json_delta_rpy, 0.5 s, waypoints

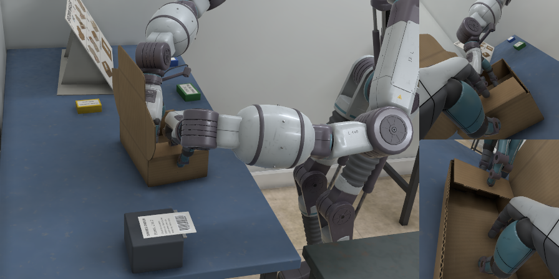R 685 86 23, 0 1 -100, 39 92 1, 27, tips 22 25 152, 22 90 154, 9 54 90. L 655 238 87, 3 -37 -93, -11 92 -37, 30, tips 21 -23 153, 21 -94 155, 9 -54 93. Base. Camera 1015 1542 877, -28 -83 -49, -95 29 6

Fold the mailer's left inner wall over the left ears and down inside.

{"right": {"position": {"x": -2.2, "y": -4.6, "z": -22.9}, "rotation": {"roll": -0.5, "pitch": 0.5, "yaw": 0.4}, "grip": 0.23, "thumb": {"thumb_x": 0.1, "thumb_y": -0.4, "thumb_z": 1.2}, "index": {"index_x": 0.0, "index_y": 1.1, "index_z": 0.6}, "middle": {"middle_x": 0.0, "middle_y": 0.1, "middle_z": -0.5}}, "left": {"position": {"x": 0.4, "y": -3.5, "z": -2.0}, "rotation": {"roll": 0.1, "pitch": 0.2, "yaw": 0.0}, "grip": 0.25, "thumb": {"thumb_x": 0.0, "thumb_y": -0.3, "thumb_z": 0.0}, "index": {"index_x": -0.1, "index_y": 1.7, "index_z": -0.7}, "middle": {"middle_x": 0.0, "middle_y": -0.5, "middle_z": -0.8}}, "base": {"forward": 0.7, "left": 0.4, "turn_left": 0.0}}
